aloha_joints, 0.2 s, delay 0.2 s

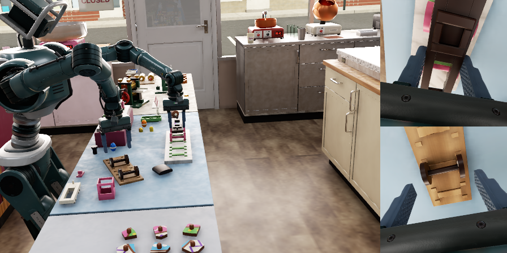R joints 113 27 -130 125 -88 55 158, 335 -107 926, 0 1 -100, -92 -38 0, 82. L joints 96 20 -117 67 -75 70 -47, 565 138 919, -1 1 -100, -100 0 1, 46. Torso joints 432. Base. Camera 591 -1632 1508, 2 95 -32, 100 -3 -5
[1.669, 0.346, -2.038, 1.175, -1.306, 1.221, -0.813, 0.42, 1.969, 0.468, -2.266, 2.178, -1.538, 0.954, 2.751, 0.74, 0.432, 0.000, 0.000, 0.000]

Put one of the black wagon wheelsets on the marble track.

[1.661, 0.344, -2.041, 1.174, -1.311, 1.213, -0.811, 0.39, 1.855, 0.476, -2.237, 2.153, -1.649, 0.993, 2.794, 0.74, 0.431, 0.000, 0.000, 0.000]
